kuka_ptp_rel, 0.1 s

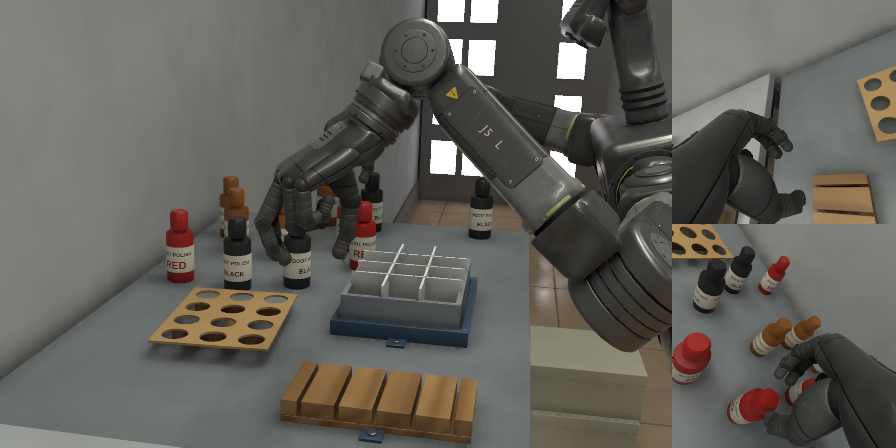R joints 112 36 -72 103 -103 81 -141, 558 -72 931, 0 0 -100, 87 49 0, 36, tips 15 21 124, 23 72 125, 6 72 125, -10 40 66, -21 39 60. L joints 89 79 -32 98 68 -102 32, 482 524 981, 0 0 -100, -91 -42 0, 44, tips 15 -17 124, 24 -77 126, 6 -77 125, -10 -40 66, -21 -39 59. Torso joints 120. Base. Camera 282 1369 1243, 19 -95 -26, -98 -21 2

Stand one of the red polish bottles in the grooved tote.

R: PTP_REL {A1 -0.59, A2 0.21, A3 -0.31, A4 0.48, A5 -0.62, A6 -0.48, A7 0.27}
R: GRIP(28.4)
R: SET_thumb({thumb_x 0.0, thumb_y 1.1, thumb_z 0.0})
R: SET_index({index_x 0.0, index_y -2.2, index_z 0.0})
R: SET_middle({middle_x 0.0, middle_y -2.6, middle_z 0.0})
L: PTP_REL {A1 -0.02, A2 0.05, A3 0.00, A4 0.00, A5 0.04, A6 0.04, A7 -0.01}
L: GRIP(44.2)
